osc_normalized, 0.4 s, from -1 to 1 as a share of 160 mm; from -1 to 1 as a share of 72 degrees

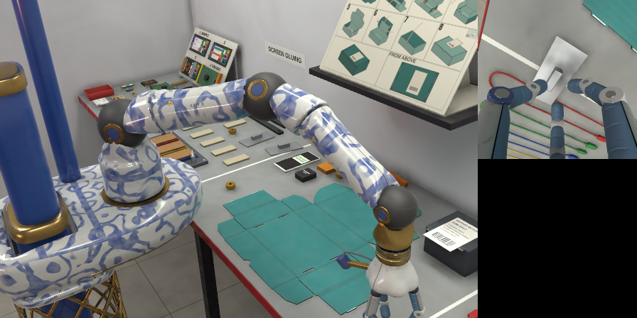R 360 -536 55, -1 -4 -100, 100 6 -1, 32, tips 0 -24 147, 21 12 147, -20 12 147. Base. Camera -193 -1063 808, 39 79 -47, 87 -48 -7

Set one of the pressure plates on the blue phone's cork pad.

[-0.003, -0.002, -0.030, 0.003, 0.002, 0.000, 0.56, 0.000, 0.000, 0.000, 0.000, 0.000, 0.000, 0.000, 0.000, 0.000, 0.000, 0.000, 0.000]
